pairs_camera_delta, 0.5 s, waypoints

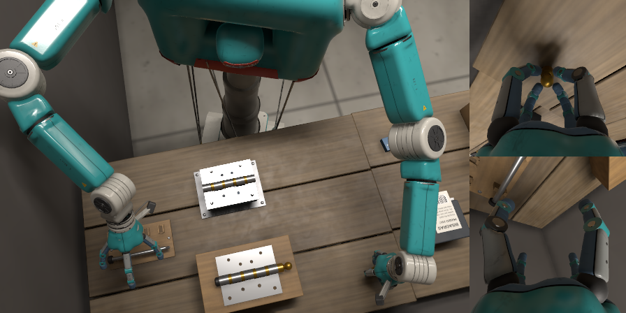R -248 251 861, 1 81 59, 21 58 -79, 121, tips 0 -67 124, 65 0 126, 0 67 123, -67 0 124. L 405 319 1001, 1 32 95, -98 20 -6, 28, tips 0 20 123, 22 0 124, 0 -21 124, -21 0 124. Base. Camera 1943, 0 -32 -95

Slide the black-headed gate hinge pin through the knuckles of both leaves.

R: position x=-64 y=+5 z=+84 rotation rx=+4.2 ry=-24.6 rz=-16.4 grip=-36 thumb thumb_x=+0 thumb_y=+15 thumb_z=+0 index index_x=-17 index_y=+0 index_z=-2 middle middle_x=+0 middle_y=-23 middle_z=+0 ring ring_x=+21 ring_y=+0 ring_z=+0 | L: position x=+0 y=+0 z=+0 grip=-28 thumb thumb_x=+0 thumb_y=-29 thumb_z=-16 index index_x=-37 index_y=+0 index_z=-24 middle middle_x=+0 middle_y=+37 middle_z=-24 ring ring_x=+37 ring_y=+0 ring_z=-24 | base forward=+0 left=+0 turn_left=+0.0
